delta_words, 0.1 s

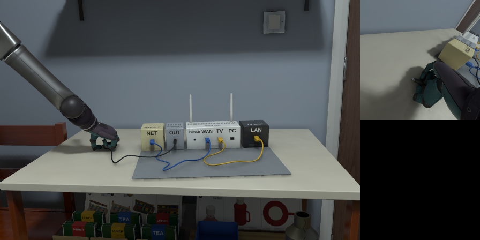R -293 390 1223, -15 94 31, 90 0 44, 10, tips 18 29 106, 18 65 108, 7 43 74, -10 40 66, -21 39 60. Base. Camera 386, -1 23 97, 100 3 0

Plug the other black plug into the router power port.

R down 2 tipaway 0t500500500i500500500m500500499r500500499l500500500 B500500500
